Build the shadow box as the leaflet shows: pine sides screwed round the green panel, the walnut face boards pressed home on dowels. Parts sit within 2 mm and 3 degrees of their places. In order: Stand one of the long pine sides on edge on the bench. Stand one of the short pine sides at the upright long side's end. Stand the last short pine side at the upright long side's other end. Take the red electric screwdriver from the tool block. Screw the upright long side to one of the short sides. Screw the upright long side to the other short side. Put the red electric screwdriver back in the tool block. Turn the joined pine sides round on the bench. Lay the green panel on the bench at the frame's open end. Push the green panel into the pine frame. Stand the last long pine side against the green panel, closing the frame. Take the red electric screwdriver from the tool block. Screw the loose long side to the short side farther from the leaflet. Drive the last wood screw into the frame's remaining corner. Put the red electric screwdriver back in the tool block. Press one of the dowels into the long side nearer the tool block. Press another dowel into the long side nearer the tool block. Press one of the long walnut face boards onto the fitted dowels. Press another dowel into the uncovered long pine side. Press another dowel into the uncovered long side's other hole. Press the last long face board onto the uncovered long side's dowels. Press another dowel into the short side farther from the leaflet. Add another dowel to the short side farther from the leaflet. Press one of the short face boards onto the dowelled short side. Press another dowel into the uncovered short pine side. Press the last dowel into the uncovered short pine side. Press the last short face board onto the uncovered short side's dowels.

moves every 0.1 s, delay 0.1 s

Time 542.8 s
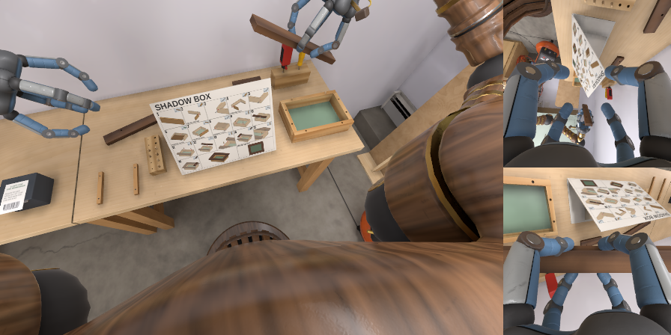C565 R545597405458590492420467551066t500456678i541498678m499542678r459502678e638571336 L389594337555581521419546536088t500554679i553500679m500446679r446500679e326566225

R527539520503500486500 L451513500493497517500e499469506
R526542519503500487500 L451513501493497517500e500473509
R526540519503501488500 L451511501493497517500e500474509
R526542517503501488500 L451513500493497517500e501475512
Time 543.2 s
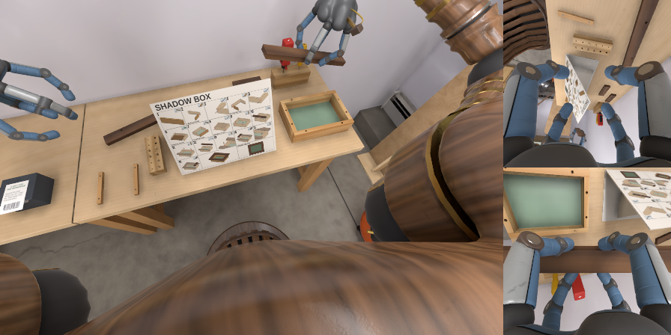C565 R555612413474596495416480550066t500456678i541498678m499542678r459502678e637571338 L369599337537592514410531529088t500554679i553500679m500446679r446500679e326557226

R525542516503500488500 L451513500493498517500e501477512
R523544515502500489500 L451514500493498517500e502480514
R519543513502500491500 L455512501494497516500e502482515
R515544509502501493500 L463509500495498514500
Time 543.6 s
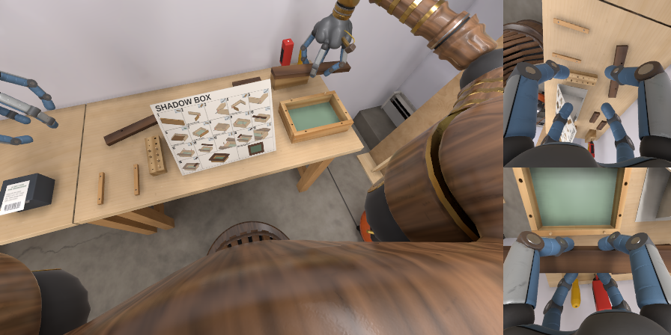C565 R568633422492600498414494550066t500456678i541498678m499542678r459502678e634574340 L344607337511599504403510523088t500554679i553500679m500446679r446500679e327546231

R510542505502500495500 L476505499497499510500
R505541501501500497500e495518501 L490502499
R502535499e495516501
R501528498e496515500
